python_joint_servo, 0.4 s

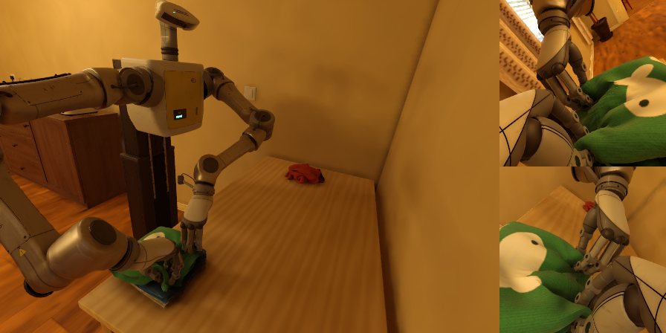R joints 14 88 -56 88 -30 50 66, 437 -473 829, 4 12 -99, 25 96 13, 3, tips 17 44 134, 26 62 136, 7 63 136, -12 56 131. L joints 75 -4 -99 85 27 -42 67, 430 -357 830, 6 -12 -99, -36 93 -13, 0, tips 18 -46 133, 24 -63 135, 7 -61 135, -11 -57 132. Torso joints 741. Base. Camera 777 -768 1313, -37 84 -39, 90 43 8
right.servo_j([0.253, 1.536, -0.971, 1.533, -0.529, 0.868, 1.157])
right.gripper.move(0.003)
right.move_thumb(0.017, 0.044, 0.134)
right.move_index(0.026, 0.062, 0.136)
right.move_middle(0.007, 0.063, 0.136)
right.move_ring(-0.012, 0.056, 0.131)
left.servo_j([1.307, -0.065, -1.726, 1.489, 0.464, -0.725, 1.162])
left.gripper.move(0.000)
left.move_thumb(0.018, -0.046, 0.133)
left.move_index(0.024, -0.063, 0.135)
left.move_middle(0.007, -0.061, 0.135)
left.move_ring(-0.011, -0.057, 0.132)
torso.move(0.741)
base.move(0.000, 0.000, 0.000)

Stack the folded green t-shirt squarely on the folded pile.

right.servo_j([0.268, 1.528, -0.982, 1.520, -0.543, 0.878, 1.175])
right.gripper.move(0.000)
right.move_thumb(0.020, 0.073, 0.121)
right.move_index(0.022, 0.044, 0.128)
right.move_middle(0.006, 0.052, 0.132)
right.move_ring(-0.012, 0.055, 0.131)
left.servo_j([1.304, -0.066, -1.727, 1.480, 0.475, -0.713, 1.157])
left.move_thumb(0.021, -0.071, 0.120)
left.move_index(0.022, -0.044, 0.128)
left.move_middle(0.006, -0.054, 0.131)
